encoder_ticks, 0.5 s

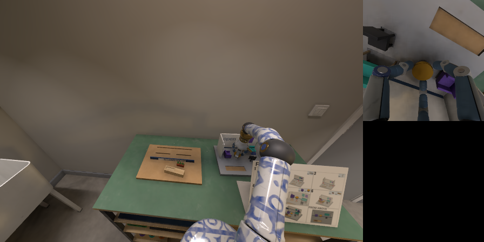R joints 30 58 22 64 -21 59 -97, 641 -191 915, 5 -1 -100, 1 100 -1, 47, tips 0 -32 146, 26 15 146, -28 15 146. Torso joints 580. Base. Camera 28 159 1621, 81 8 -58, 10 -100 0
2384,2709,2296,2775,1809,2715,946,47,0,-32,146,26,15,146,-28,15,146,580,0,0,2048

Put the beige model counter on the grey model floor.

2385,2703,2297,2773,1811,2722,945,65,0,-42,146,36,20,146,-37,21,146,580,0,0,2048
